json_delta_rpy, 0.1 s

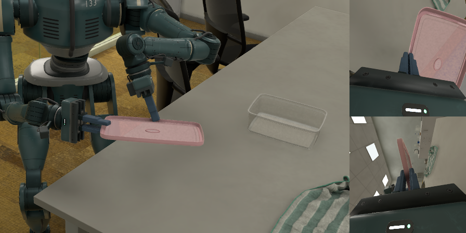R 584 45 230, 59 80 10, 22 -5 -97, 11. L 522 194 217, 37 31 -87, 92 -24 30, 2. Camera 1788 -145 959, -83 26 -49, 25 96 9

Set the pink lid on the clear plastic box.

{"right": {"grip": 0.07}, "left": {"grip": 0.19}}
